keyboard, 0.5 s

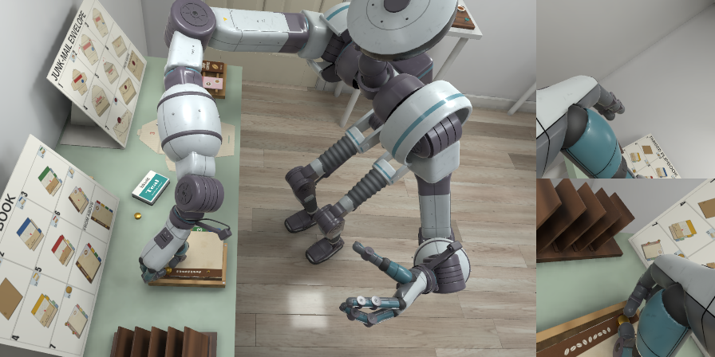R -117 941 362, -1 100 1, -75 0 -66, 3, tips 25 39 133, 27 71 135, 9 55 94. L 303 740 295, -95 -8 30, 29 13 95, 119, tips 21 13 152, 30 -130 154, 6 -130 154. Base. Camera 1773, 12 81 58, 99 -15 0

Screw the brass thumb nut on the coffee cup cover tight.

R> z2 thumb -13 2 0 index 13 -1 0
